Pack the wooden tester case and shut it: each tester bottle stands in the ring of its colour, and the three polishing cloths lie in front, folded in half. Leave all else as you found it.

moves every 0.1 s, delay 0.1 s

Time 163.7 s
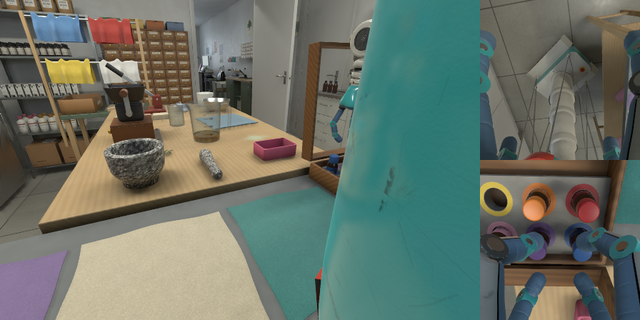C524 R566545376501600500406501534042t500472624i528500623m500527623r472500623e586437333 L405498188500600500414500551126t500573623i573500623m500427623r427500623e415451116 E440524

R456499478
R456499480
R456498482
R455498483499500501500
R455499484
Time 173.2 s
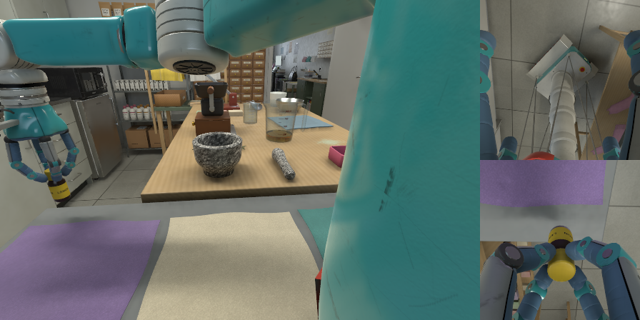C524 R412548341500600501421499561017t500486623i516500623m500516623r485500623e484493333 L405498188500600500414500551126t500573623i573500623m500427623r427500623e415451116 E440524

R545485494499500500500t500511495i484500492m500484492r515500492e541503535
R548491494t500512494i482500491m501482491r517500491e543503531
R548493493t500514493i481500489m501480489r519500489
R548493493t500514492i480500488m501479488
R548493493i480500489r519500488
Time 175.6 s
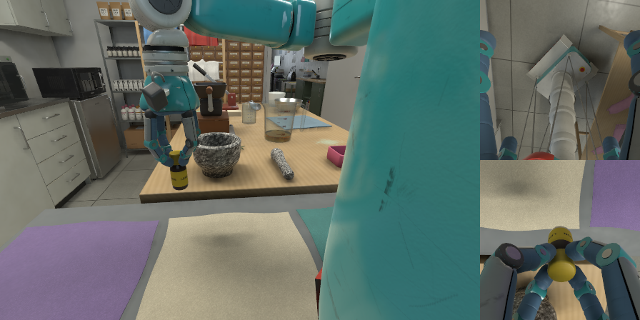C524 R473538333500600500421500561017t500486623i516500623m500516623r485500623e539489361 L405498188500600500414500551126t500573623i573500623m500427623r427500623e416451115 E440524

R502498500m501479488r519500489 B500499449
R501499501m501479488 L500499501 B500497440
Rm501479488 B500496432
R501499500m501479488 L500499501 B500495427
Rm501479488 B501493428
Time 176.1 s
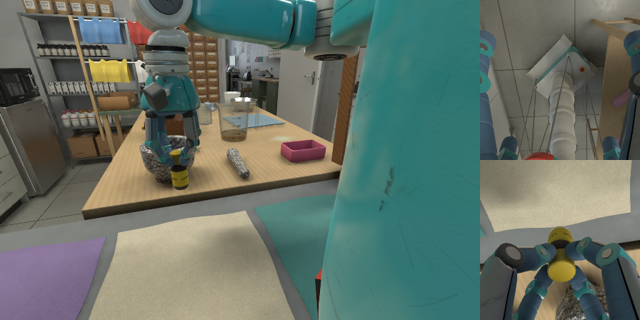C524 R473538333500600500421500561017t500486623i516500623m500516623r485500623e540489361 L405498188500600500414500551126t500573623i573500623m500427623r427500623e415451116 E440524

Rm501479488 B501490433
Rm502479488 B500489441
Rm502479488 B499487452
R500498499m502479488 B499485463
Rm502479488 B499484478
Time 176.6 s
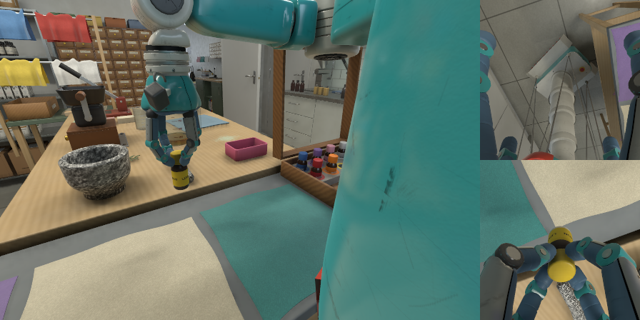C524 R473538333500600500421500561017t500486623i516500623m500516623r485500623e538489362 L405498188500600500414500551126t500573623i573500623m500427623r427500623e416451115 E440524

Rm502479488 L500499500 B499483491
R500499499m502479488
Rm502479488
R501498499m502479488
Rm502479488
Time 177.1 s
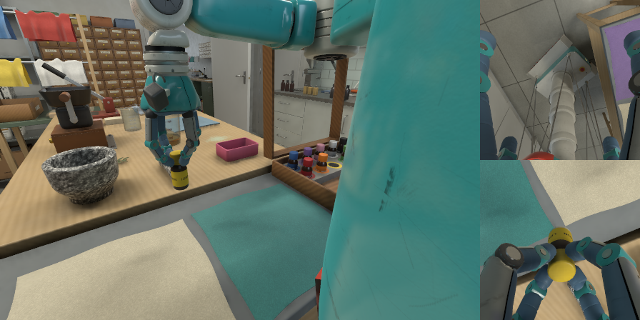C524 R473538333500600500421500561017t500486623i516500623m500516623r485500623e540489361 L405498188500600500414500551126t500573623i573500623m500427623r427500623e415451116 E440524

Rm502479488
Rm502479488 L501499499
Rm502479488
Rm502479488
Rm502479488
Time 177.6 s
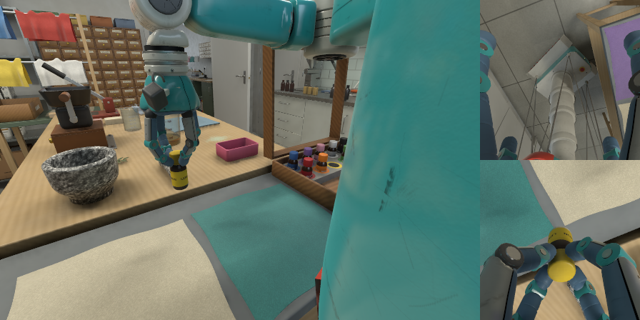C524 R473538333500600500421500561017t500486623i516500623m500516623r485500623e540489361 L405498188500600500414500551126t500573623i573500623m500427623r427500623e415451116 E440524

R502499501m502479488r519500490 B500500500
R507499503m502479488
R514499507m502479488
R526498512m502479488r519500489
R535498517500499500500m502479488 L502498499
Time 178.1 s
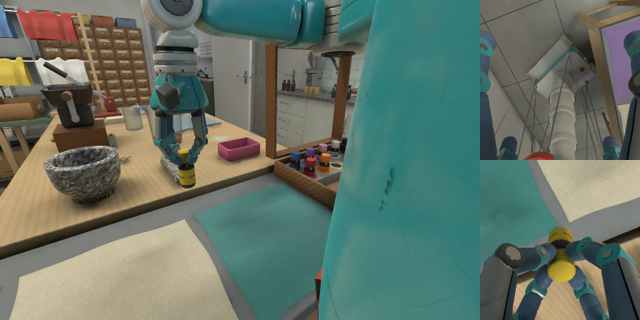C524 R479538337500600500421500561017t500486623i515500623m500516623r485500623e547486361 L405498188500600500414500551126t500573623i573500623m500427623r427500623e415451116 E440524

R539499520500497500500m502479488
R540499522500495500500m502479488 L500499501
R541499522500493500500m502479488
R542499522500493500500m502479488
R542499522500493500500m502479488
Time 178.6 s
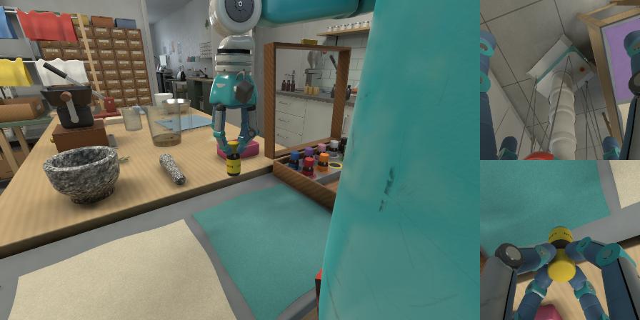C524 R498538347500600500416500554017t500486623i516500623m500516623r485500623e567473358 L405498188500600500414500551126t500573623i573500623m500427623r427500623e415451116 E440524

R541498522500493500500m502479488
R541498522500493500500m502479488
R541499523501493500500m502479488
R540499523501493500500m502479488
R540499523500493499500m502479488
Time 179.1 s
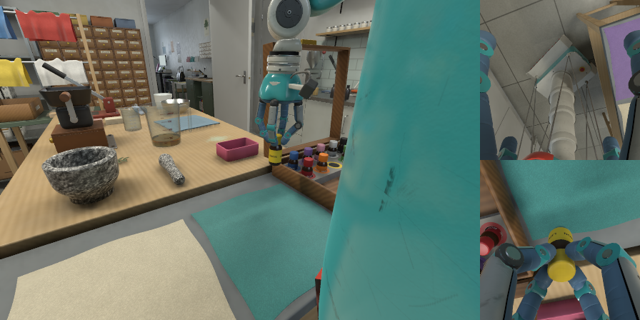C524 R521538360500600500409500542017t500486623i516500623m500516623r485500623e579447345 L405498188500600500414500551126t500573623i573500623m500427623r427500623e415451116 E440524

R539499524500493499500m502479488 L500499499
R539499526501493500500m502479488
R540499526501493500500m503479488 L501499499
R540499525500493500500t501514493m503479488
R539499525500493500500t501514493m503479488
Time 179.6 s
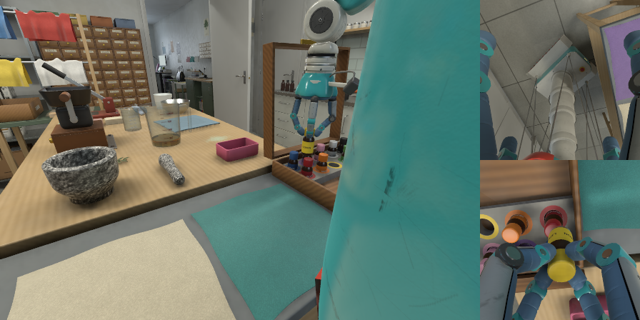C524 R542538374500600500405500531017t500486623i516500623m500516623r485500623e581437337 L405498188500600500414500551126t500573623i573500623m500427623r427500623e415451116 E440524

R539499526501493500500t501514493m503479488
R539500526501493499500t501514492m503479488
R537504524500493499500t501514492m503479488
R528516517t501514492m503479488
R517526510500498500500m503479487
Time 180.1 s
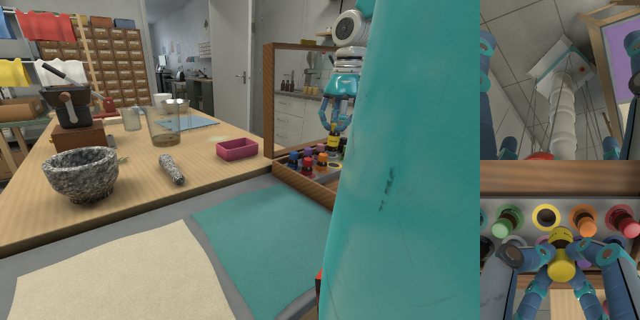C524 R563541388500600500402500519017t500486623i516500623m500516623r485500623e584440337 L405498188500600500414500551126t500573623i573500623m500427623r427500623e415451116 E440524

R507524504m503479487
R502516501m503479488
R500507499m503479488
R501502499m503479488
Rm503479488
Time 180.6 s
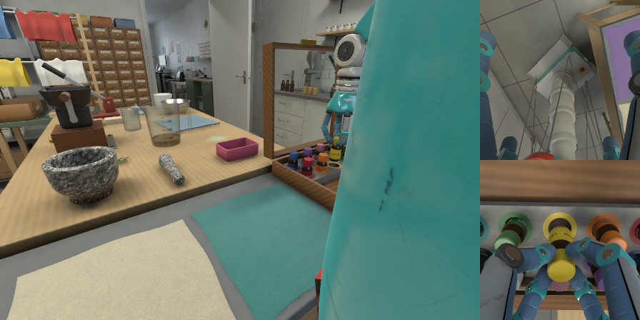C524 R565549389500600500402500518017t500486623i516500623m500516623r485500623e584445341 L405498188500600500414500551126t500573623i573500623m500427623r427500623e415451116 E440524

R500499500t501514492m503479488
R500499500t501514492m503479488
R501501499t501514492m503479488
R502503498t501514492m503479488
R502504498t501514492m503479488
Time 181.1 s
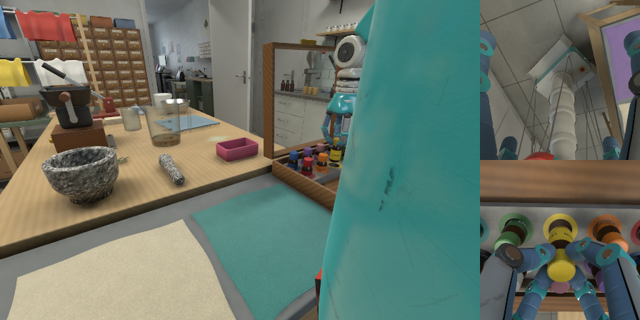C524 R565550389500600500402500518017t500486623i516500623m500516623r485500623e584445341 L405498188500600500414500551126t500573623i573500623m500427623r427500623e415451116 E440524

R501504499t501514492m503479488
R500504500m503479488
R500504500m503479488
R500504500m503479488
R501504500t501514492m503479488
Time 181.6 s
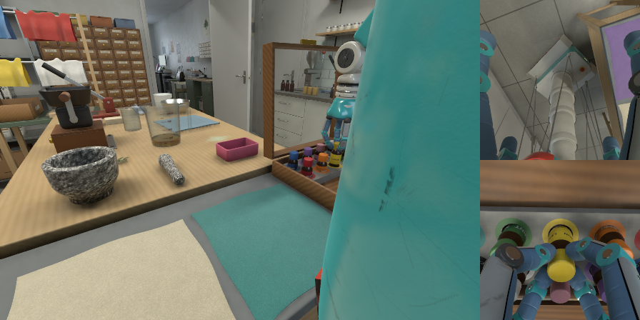C524 R566553388500600500402500518017t500486623i516500623m500516623r485500623e583447342 L405498188500600500414500551126t500573623i573500623m500427623r427500623e415451116 E440524

R501505500t501514492m503480488
R500505500t501514492m503480488
R500504500t501514492m503480488
R500504500m503479488
R500504500m503479488
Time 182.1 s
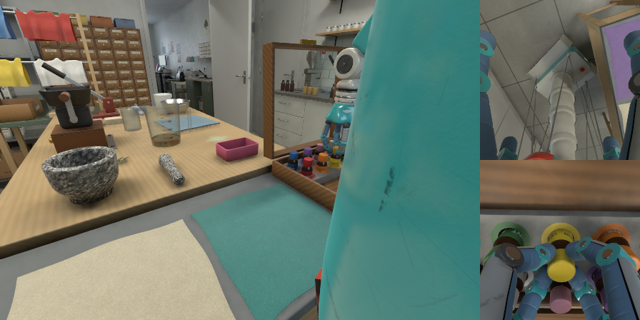C524 R566556389500600500402500518017t500486623i516500623m500516623r485500623e583449343 L405498188500600500414500551126t500573623i573500623m500427623r427500623e415451116 E440524

R501504499m503479488
R501504499t501514492m503480488
R500503500t501514492m503480488
R500499500t501514493m503480489
Rt501514493m503480489
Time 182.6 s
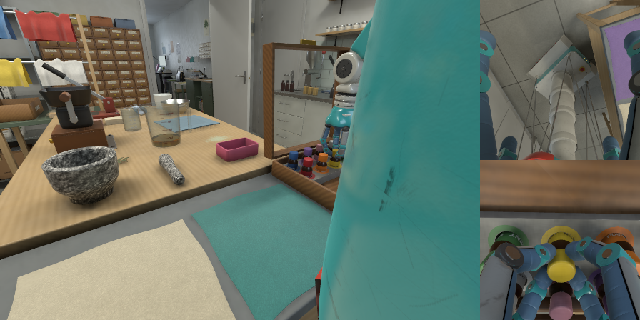C524 R566558389500600500402500518017t500486623i516500623m500516623r486500623e583450344 L405499188500600500414500551126t500573623i573500623m500427623r427500623e415451116 E440524

Rt501514493m503480489
Rm503480489
Rt501514492m503480489
Rt501514492m503480489
Rt501511494i484500492m502483492r515500492
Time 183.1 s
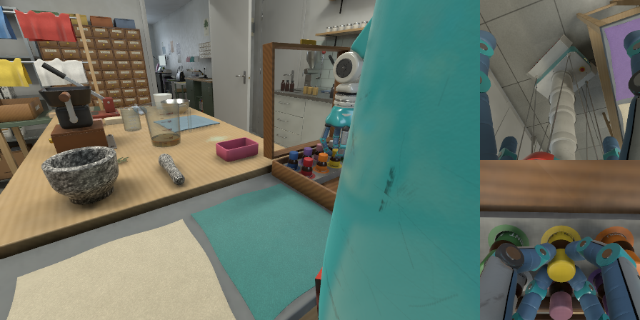C524 R566558389500600500402500518017t500486623i516500623m500516623r486500623e583450344 L405498188500600500414500551126t500573623i573500623m500427623r427500623e415451116 E440524

Rt500504498i493500497m501493497r506500497
Rt500499500i501500500m500501500r499500500
Rt500498500i502500500m500502500r498500500
Rt500497500i503500500m500503500r497500500
Rt500496500i504500500m500504500r496500500
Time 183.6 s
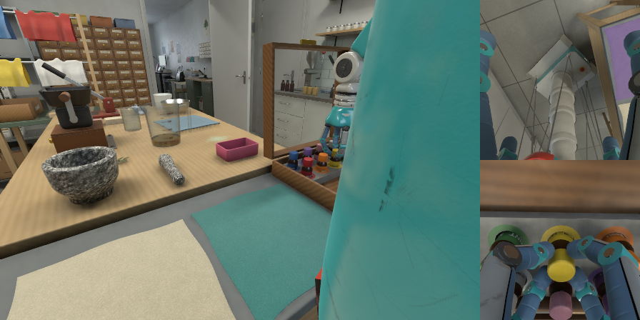C524 R566558389500600500402500518021t500484623i518500623m500518623r483500623e583450344 L405498188500600500414500551126t500573623i573500623m500427623r427500623e415451116 E440524

Rt500489500i511500500m500511500r489500500
Ri509500500m500508500
Rr493500500
hold
hold
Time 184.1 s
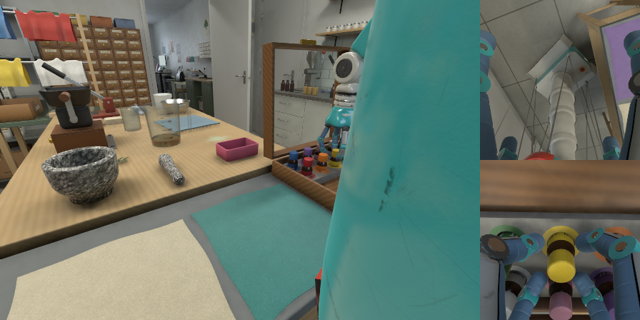C524 R566558389500600500402500518041t500473623i527500623m500527623r473500623e583450344 L405498188500600500414500551126t500573623i573500623m500427623r427500623e415451116 E440524

hold
R500492500
R500485500
R500475499
R498468497t500498500i502500500m500503500r497500500
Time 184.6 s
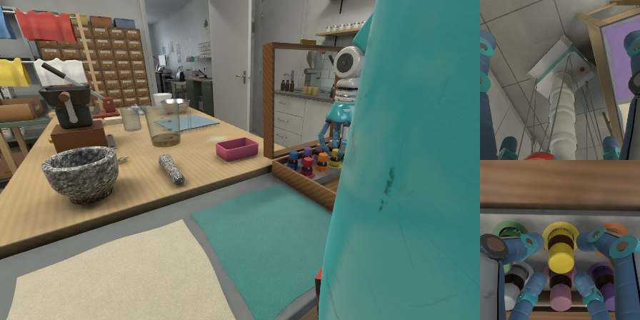C524 R566554388500600500402500518042t500472623i528500623m500527623r473500623e583448343 L405498188500600500414500551126t500573623i573500623m500427623r427500623e415451116 E440524

R489470488500502501500
R481478479500503500500t500497500i503500500m500504500r496500500
R476487472500504500500t500495500i505500500m500505500r495500500
R473493469499505500500t500497500i503500500m500503500r497500500
R472495469499506501500t500494500i506500500m500506500r494500500
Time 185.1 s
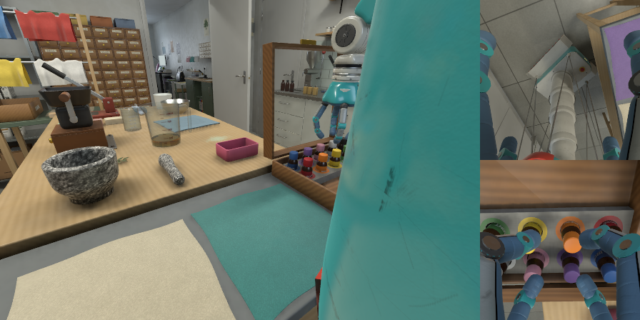C524 R557543379500600500403500523051t500468623i532500623m500532623r468500623e584438336 L405498188500600500414500551126t500573623i573500623m500427623r427500623e415451116 E440524

R472496469500506501500t500497500i503500500m500503500r497500500
R473496470500506500500t500493500i507500500m500507500r493500500
R476497473499505500500t500497500i503500500m500503500r497500500
R482498480499504501500t500495500i506500500m500506500r494500500
R489498487m500504500r496500500
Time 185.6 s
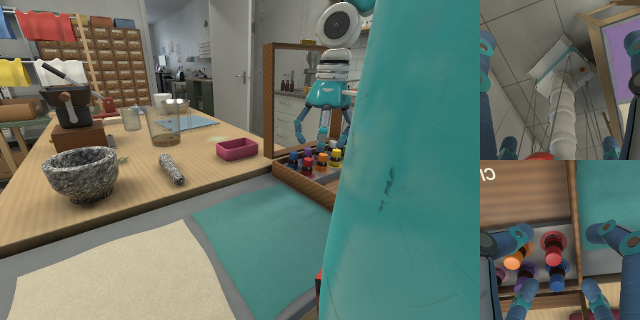C524 R542541363500600500406500533064t500461623i538500623m500539623r461500623e581433334 L406498188500600500414500551126t500573623i573500623m500427623r427500623e415451116 E440524

R495498493500501500500
hold
hold
hold
hold
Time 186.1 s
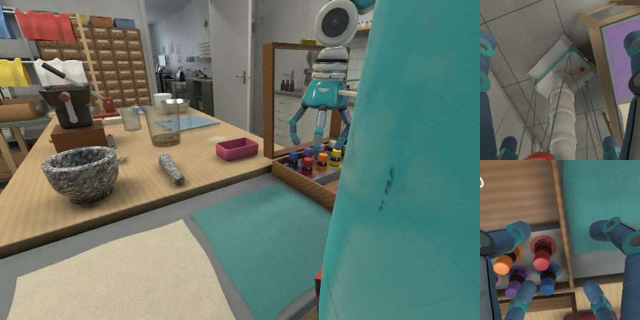C524 R541541361500600500406500534069t500459623i541500623m500542623r458500623e581433334 L405498188500600500414500551126t500573623i573500623m500427623r427500623e415451116 E440524

hold
R500500500
hold
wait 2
Rt500499500
Rt500495501i508500501m500505501r492500501
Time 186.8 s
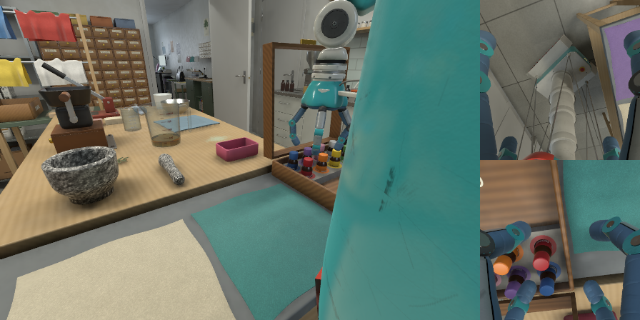C524 R541541361500600500406500534070t500459623i541500623m500542623r458500623e581433334 L405498188500600500414500551126t500573623i573500623m500427623r427500623e415451116 E440524

Rt500486502i523500500m500515502r477500500
Rt500477501i544500491m500524501r456500491
Rt500474499i540500489m500525499r460500489
Rt500483498i529500488m500518498r471500488
Rt500491498i517500489r483500489
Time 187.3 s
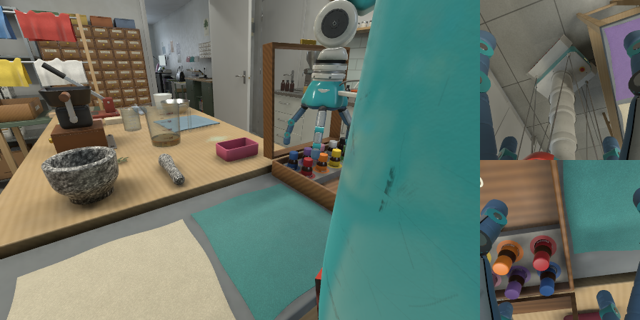C524 R541541361500600500406500534126t500430624i586500616m500569624r414500616e581433334 L405498188500600500414500551126t500573623i573500623m500427623r427500623e415451116 E440524

hold
Ri506500495r494500495
Ri503500498r497500498
Li504500498r496500498
Li511500494r489500494
Li516500491r484500491
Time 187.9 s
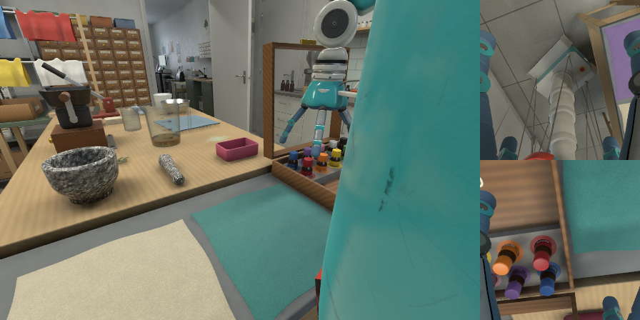C524 R541541361500600500406500534126t500427623i596500608m500573623r403500608e581433334 L405498188500600500414500551126t500573623i573500623m500427623r427500623e415451116 E440524

Li519500488r481500488
hold
Li508500494r492500494
Li504500497r496500497
hold
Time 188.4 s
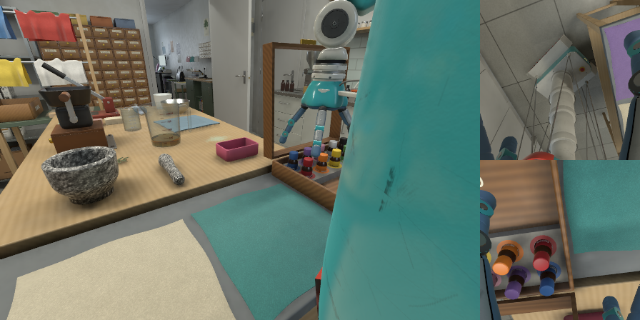C524 R541541361500600500406500534126t500427623i596500608m500573623r404500608e581433334 L405498188500600500414500551126t500573623i594500610m500427623r406500610e415451116 E440524

E502501
E516504
E542510
E575518
E607525
E631531
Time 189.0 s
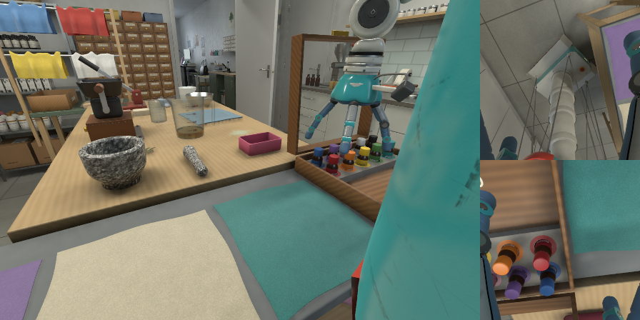C526 R560540354500600500412500547126t500427623i596500608m500573623r404500608e595432321 L401498202500600500423500563126t500573623i596500609m500427623r404500609e400450130 E449526

E645534
E647534
E637532
E616527
E585520
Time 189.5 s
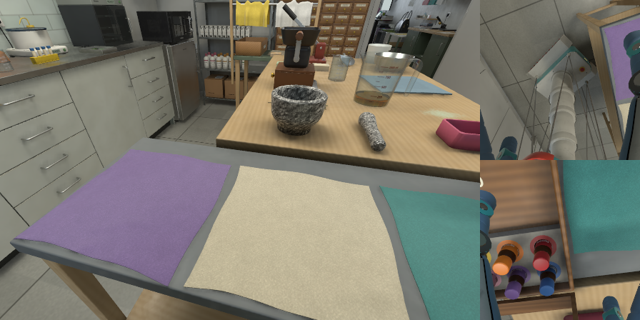C537 R632536271500600500474500596126t500427623i596500608m500573623r404500608e634428223 L413493282500600500492500600126t500573623i596500609m500427623r404500609e360446233 E495537

E550512
hold
hold
hold
hold
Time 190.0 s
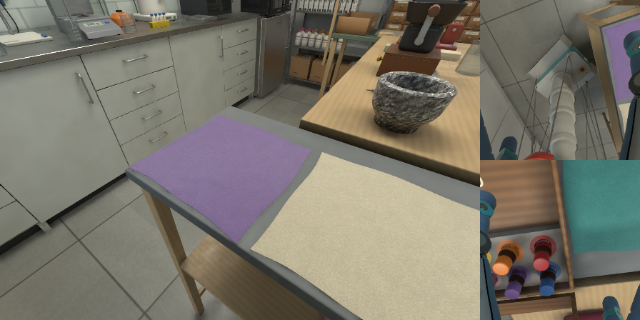C540 R639535240500600500496500600126t500427623i596500608m500573623r404500608e629427193 L428492301500600500516500599126t500573623i596500609m500427623r404500609e365445265 E508540

hold
hold
R494499502500501500500t500505500m500495500 L502501502t500495500m500505500
R487499506500502500500t500512500m500488500 L504505505500501500500t500488500m500512500
R478499512500503500500t500512500 L507509509500502500500t500488500m500512500
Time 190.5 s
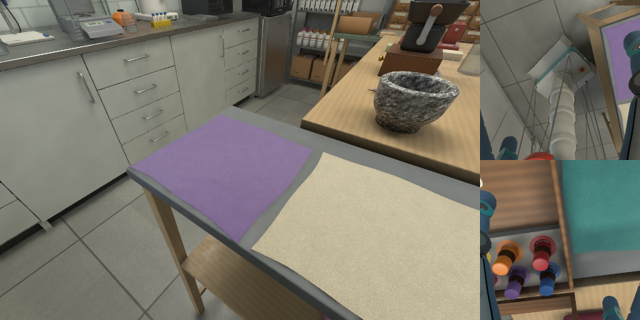C540 R638535240500600500497500600126t500428623i596500608m500572624r404500608e629427193 L429492302500600500516500599126t500572623i596500609m500428623r404500609e365445266 E509540

R470500517500504501500t500510500m500490499 L510512512500503500500t500490500m500511500
R464500520500505501500t500507500m500490499 L512515514500504500500t500493500m500511500
R462500521500506500500t500505500m500490500 L513516515500504500500t500495500m500511500
R461500521500506500500t500505500m500489500 L513516516500504500500t500495500m500511500
R461500521500505500500t500506500m500488500 L513516516500503500500t500495500m500511500
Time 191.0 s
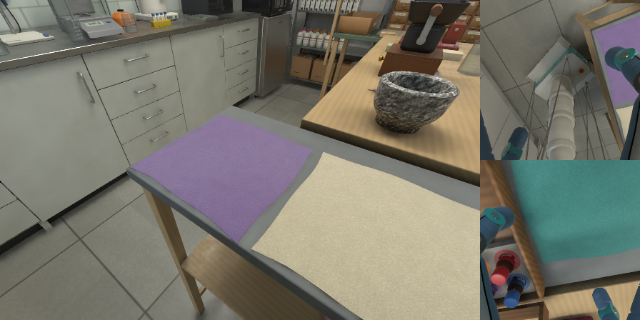C540 R622535249500600500505500600097t500444624i596500608m500554623r404500608e634433197 L434500308499600500522501598096t500556624i596500609m500447624r404500609e370448275 E509540

R461500521500505500500t500507500m500489500 L513516515501503500500t500493500m500511500
R462500522500506500500t500508500m500488500 L513516515501504500500t500492500m500512500
R462500522500506501500t500508500m500488500 L513516515500504499500t500492500m500512500
R462500522500506501500t500507500m500488500 L513516516500504499500t500492500m500511500
R461501521500506500500t500507500m500495500 L513516516500504500500t500492500m500506500
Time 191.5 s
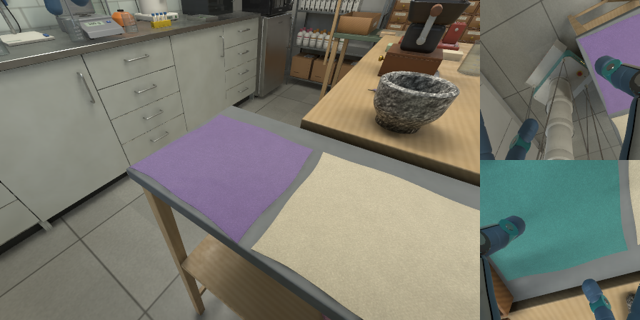C540 R600536262500600501516499599070t500454624i596500608m500538623r404500608e646464207 L441509317500600500528500596070t500546624i596500609m500463624r404500609e376454284 E509540

R460501521500505500500t500512500m500495500 L513516515500503500500t500488500m500504500
R461500521500505500500t500507500m500498500 L512516515501503500500t500496499m500503499
R461500521499506500500t500504499i499500501m500491498r501500501 L512516516501504500500t500493498i499500501m500513496r501500501
R461500521500506500500t500504500i501500500m500499500r499500500 L513516516500504500500t500496500i500500499m500501500r500500499
R461500522500506500500t500506498i500500501m500494498r501500501 L513516515500503500500t500493499i499500500m500507498r501500500
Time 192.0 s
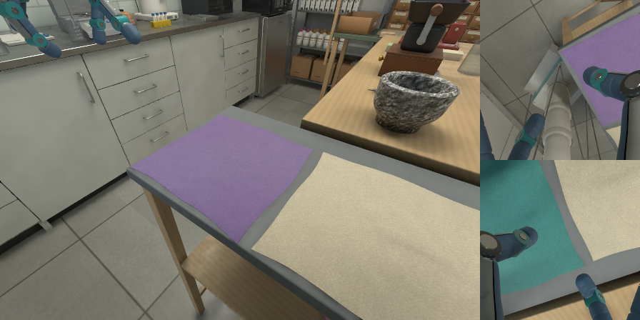C540 R579537273500600500526500596050t500466623i596500609m500529623r404500609e640491234 L448519326500600500535500594049t500535623i596500609m500472623r404500609e384460292 E509540

R461500522500505501500t500511497i496500503m500490496r503500503e472510545 L513516514500503500500t500486496i498500502m500514494r502500502
R461500521500505501500t500502500i499500500m500503500r500500499e472501542 L512516515501504500500t500499500i503500497m500496501r497500497e516508510
R461500520500506500500i501500499e471495540 L512517514501504499500i503500497r497500497e516508509
R462500521500506500500e470494537 L513517513500504499500m500488504
R462501522500505500500m500504501r497500497e467499533 L513519511500503500500i503500497r497500497
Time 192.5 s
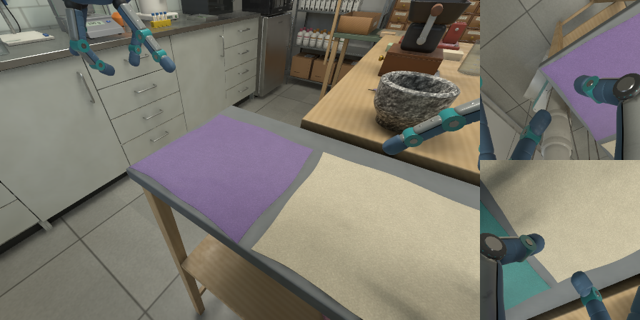C540 R555538287500600500538500593043t500472623i595500609m500527622r406500611e620495262 L456530335500600500542500591041t500528622i593500611m500474622r407500611e394467299 E509540

R462502521500505501500t500499500 L512520510500503500500
R462504521500506501500 L512520509500504500500i503500497r497500497
R462508521500506500500 L512521508501504500500
R464513521501505500500 L511522506501503500500
R466517521501504501500 L511522505500503500500
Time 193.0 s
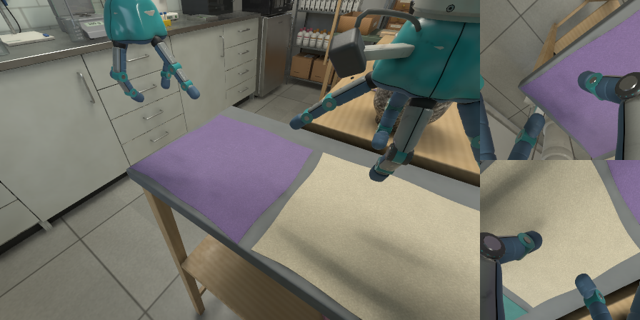C540 R537541298500600499546500589046t500470623i596500609m500530623r407500611e604498274 L462541341500600500547500588046t500530623i593500612m500471623r407500612e402472303 E509540

R468521520 L511522503
R470524519500501500500 L511523502
R473524517 L509522502
R476522516 L508519502
R482517512 L507514501
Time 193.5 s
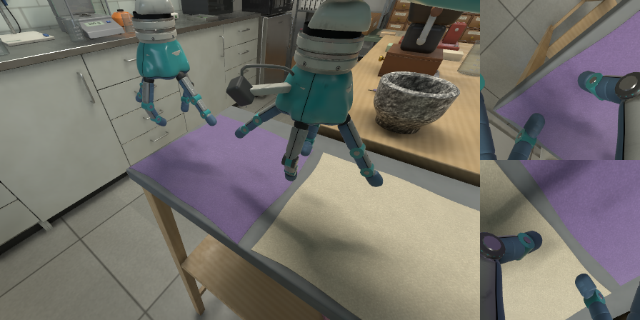C540 R519554309500600499550501587046t500470623i596500609m500530623r407500611e583503279 L468555343500600499550501587046t500530623i592500612m500471623r408500612e411482305 E509540

R487510507 L505509500
R494504503
R498500500 L500500499
hold
hold
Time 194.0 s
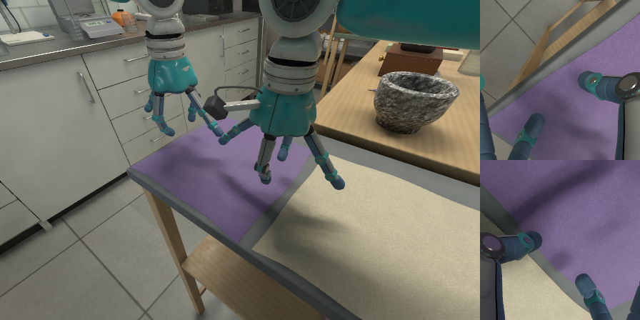C540 R514559313500600500550500587046t500470623i596500609m500530623r407500611e578504280 L470559344500600500550500587046t500530623i592500612m500471623r408500612e412483305 E509540

hold
hold
R501504500 L502503500
R502509500 L504508500
R503511500 L505511499
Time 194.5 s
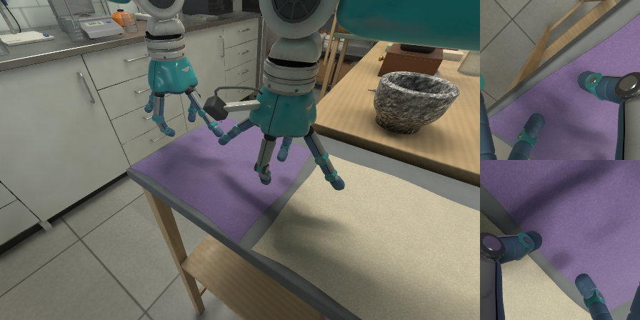C540 R514559313500600500550500587046t500470623i596500609m500530623r407500611e578505280 L470559344500600500550500587046t500530623i592500612m500471623r408500612e413484305 E509540

R502509500 L504510499
R501505500501500500500 L503505499
hold
R500499499
hold
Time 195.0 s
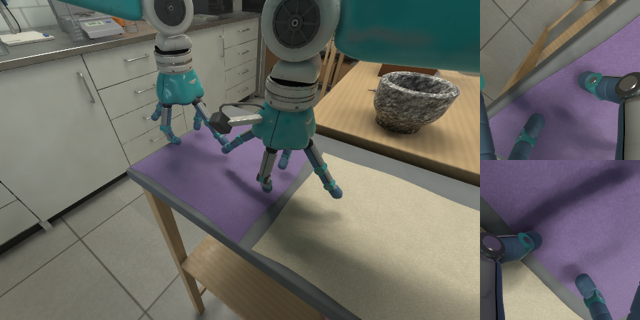C540 R515564313500600500550500587046t500470623i596500609m500530623r407500611e579507278 L472564344500600500550500587046t500530623i592500612m500471623r408500612e415487305 E509540

L500499499
R500500499 L500500499
R500501499 L500502499
R500502499 L499502499
R500502499 L499502499
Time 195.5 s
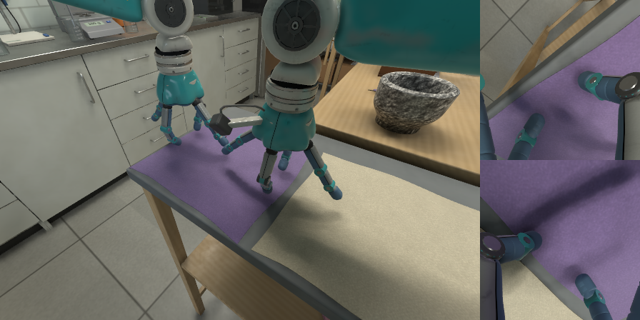C540 R515565313500600500550500587046t500470623i596500609m500530623r407500611e579507278 L472565344500600500550500587046t500530623i592500612m500471623r408500612e415487305 E509540

R500502499 L500502499
R500501499 L501502499
R500501499 L500502499
R500502499 L500502499
R500502499 L500503499
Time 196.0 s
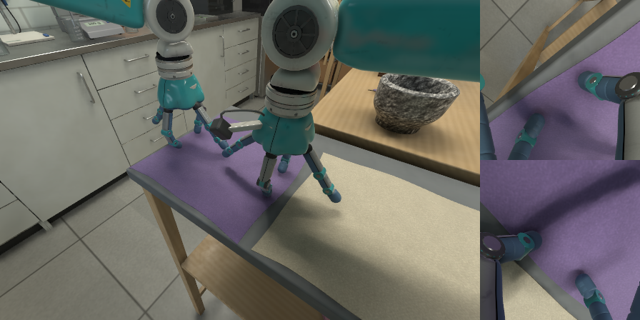C540 R515566313500600500550500587046t500470623i596500609m500530623r407500611e578508278 L472566344500600500550500587046t500530623i592500612m500471623r408500612e416488305 E509540

R500502500
Lt500500501
R500502500m500500501
Rt500502500m500497500r498500498
Rt500506498i496500503m500492498r499500499
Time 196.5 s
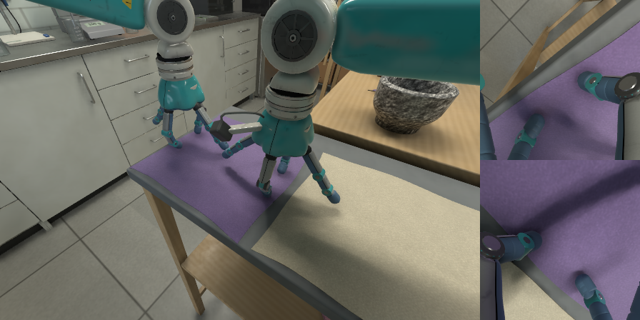C540 R515567313500600501550499587046t500470623i596500609m500529622r407500611e578508278 L472566344500600500549500587046t500529623i592500612m500470623r408500612e416488305 E509540

Rt500508498i495500504m500489497r503500502
R500502499i495500504m500492498r505500504 Lt500501501
Rt500502500i495500504m500497500
Rt500500501i495500504m500501501
Ri495500503m500502502r498500498 Lt500502500
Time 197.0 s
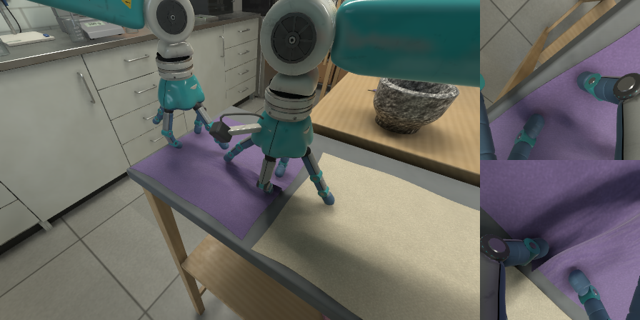C540 R515567313500600500550500587029t500478621i591500613m500520620r413500616e578508278 L472566344500600500549500587046t500529623i592500612m500470623r408500612e416488305 E509540

Rt500498502i497500502m500503502r497500497 Lt500498499m500503499
Rt500497502i503500498m500504502 Lt500491497i502500498m500511497r498500498
Rt500495502i507500495m500506502r490500492 L499502499t500485495i499500500m500519493r501500500
R501502500i508500494m500506502 Lt500482493i498500502m500524490r503500502
Rt500495502i506500495m500507502r493500494 Lt500489496i497500503m500515494r503500503
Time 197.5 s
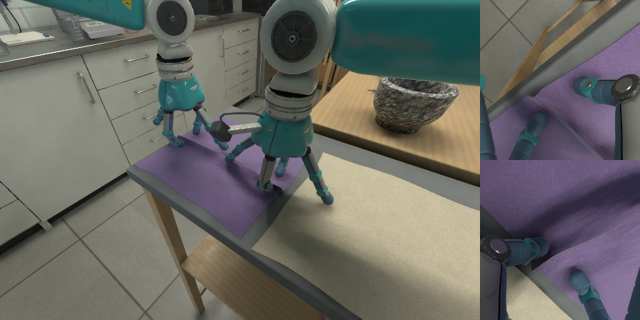C540 R515567313500600500550500587032t500477622i591500613m500522622r410500614e578508278 L472567344500600500550500587022t500518620i590500614m500483619r410500614e416489305 E509540

R501501499t500494502m500507502r497500497 L500500499t500498500i497500502m500503500r503500502
Rt500494502i502500498m500508502r498500498 Lt500516506i504500497m500481508r494500496
Rt500494501m500507502 Lt500516506
R500499499500500500500t500494501m500507502 Lt500516506r493500494
Rt500495501 Lt500512504m500490503r494500495
